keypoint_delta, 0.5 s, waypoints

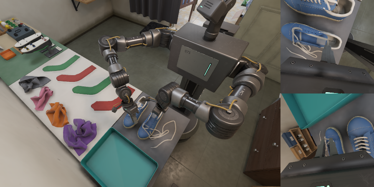R -66 759 313, 24 86 -45, -58 50 64, 14. L 82 779 391, -8 98 19, 59 -10 80, 0. Base. Camera 920, -4 83 56, 100 4 0

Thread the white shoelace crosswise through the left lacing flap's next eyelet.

R589539416495509511497506516 L552504555445499456440484449 B500500500
